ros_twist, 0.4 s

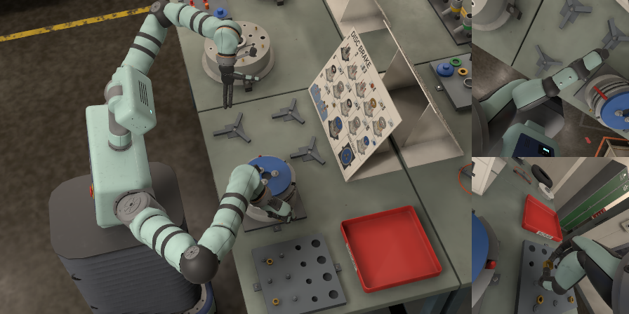R 470 -294 1018, 0 -1 -100, 81 -58 1, 6, tips 15 25 91, 15 51 92, 5 37 54. L 419 111 1112, -21 -89 -41, 9 -44 89, 71, tips 101 -4 42, 19 -89 104, 4 -85 108. Base. Camera 246 -1158 2545, 8 59 -80, 97 -23 -7

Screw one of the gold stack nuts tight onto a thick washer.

right_twist: {linear: {x: -0.015, y: 0.250, z: 0.069}, angular: {x: -0.01, y: 0.00, z: 1.43}}
right_gripper: {position: 0.000}
right_thumb: {thumb_x: 0.000, thumb_y: 0.000, thumb_z: 0.000}
right_index: {index_x: 0.000, index_y: 0.000, index_z: 0.000}
right_middle: {middle_x: 0.000, middle_y: 0.000, middle_z: 0.000}
left_twist: {linear: {x: -0.001, y: 0.001, z: 0.000}, angular: {x: 0.00, y: 0.00, z: 0.00}}
left_gripper: {position: 0.071}
left_thumb: {thumb_x: 0.000, thumb_y: 0.000, thumb_z: 0.000}
left_index: {index_x: 0.000, index_y: 0.000, index_z: 0.000}
left_middle: {middle_x: 0.000, middle_y: 0.000, middle_z: 0.000}
cmd_vel: {linear: {x: 0.000, y: 0.000}, angular: {z: 0.000}}
